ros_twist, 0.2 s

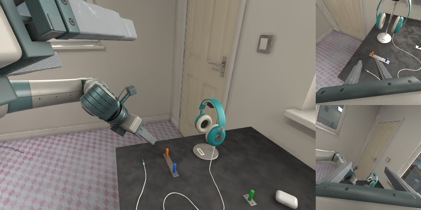R 462 118 478, 37 92 -7, 89 -33 32, 128. L 551 386 129, 49 41 -77, 69 -72 6, 50. Camera 540 -145 503, 9 91 -41, 100 -9 1

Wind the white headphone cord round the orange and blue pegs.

right_twist: {linear: {x: 0.000, y: 0.000, z: 0.000}, angular: {x: 0.00, y: 0.00, z: 0.00}}
right_gripper: {position: 0.128}
left_twist: {linear: {x: 0.000, y: -0.109, z: -0.108}, angular: {x: -0.29, y: 0.32, z: 0.56}}
left_gripper: {position: 0.044}
